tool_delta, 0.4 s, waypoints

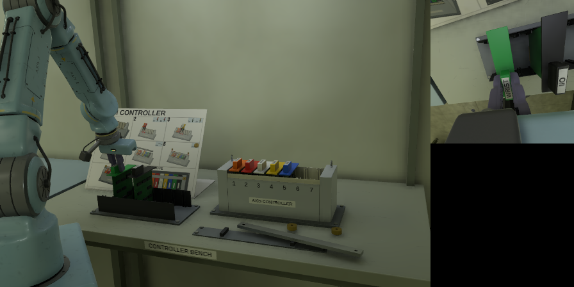R -311 344 1247, 9 96 25, 93 1 -37, 13. Camera 482, -1 23 97, 100 5 0

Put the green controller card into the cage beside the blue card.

R540508363499500500487
